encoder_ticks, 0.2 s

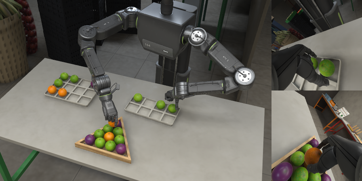R joints 89 20 -110 80 91 -33 3, 570 25 128, -1 0 -100, 52 85 -1, 31, tips 13 9 105, 13 68 106, 5 38 53, -9 36 47, -18 35 43. L joints 41 73 -77 135 91 -61 -73, 230 181 74, 0 0 -100, 57 82 0, 47, tips 13 2 105, 12 -80 106, 5 -36 62, -8 -34 55, -18 -33 50. Torso joints 782. Base. Camera 1379 689 1191, -64 -42 -64, -56 83 1
3058,2272,798,2959,3087,1671,2078,31,13,9,105,13,68,106,5,38,53,-9,36,47,-18,35,43,2514,2877,1167,3584,3088,1358,1212,47,13,2,105,12,-80,106,5,-36,62,-8,-34,55,-18,-33,50,782,0,0,2048

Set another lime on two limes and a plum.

3025,2205,780,2880,3033,1704,2153,16,13,22,104,14,56,105,5,37,54,-9,36,46,-18,34,43,2510,2879,1163,3589,3086,1355,1200,47,13,2,105,12,-80,106,5,-36,61,-8,-34,55,-17,-32,49,783,0,0,2048
